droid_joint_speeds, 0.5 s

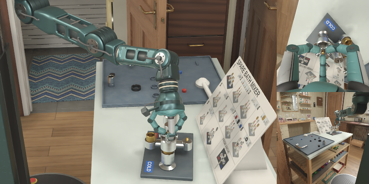R joints 37 74 24 -30 -71 -130, 564 -436 137, 1 -1 -100, -9 100 -1, 18, tips 0 -17 135, 15 9 135, -16 9 135. Torso joints 607. Base. Camera 468 -1631 956, 0 88 -48, 100 -1 -1

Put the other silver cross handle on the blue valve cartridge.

[0.00, -0.12, 0.37, 0.04, -0.22, -0.12, 0.87, 0.000, -0.011, 0.005, 0.012, 0.014, 0.008, -0.012, 0.010, 0.004, 0.000, 0.000, 0.000, 0.000]
